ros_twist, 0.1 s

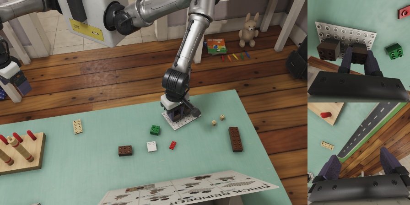R 542 96 194, 0 0 -100, 0 -100 0, 94. L 277 596 44, 1 1 -100, 89 -46 1, 30. Base. Camera 775 846 805, -51 -36 -78, -52 85 -5

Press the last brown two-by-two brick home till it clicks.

right_twist: {linear: {x: 0.000, y: 0.000, z: 0.000}, angular: {x: 0.00, y: 0.00, z: 0.00}}
right_gripper: {position: 0.094}
left_twist: {linear: {x: -0.001, y: 0.000, z: 0.060}, angular: {x: 0.00, y: 0.00, z: 0.00}}
left_gripper: {position: 0.000}
cmd_vel: {linear: {x: 0.000, y: 0.000}, angular: {z: 0.00}}
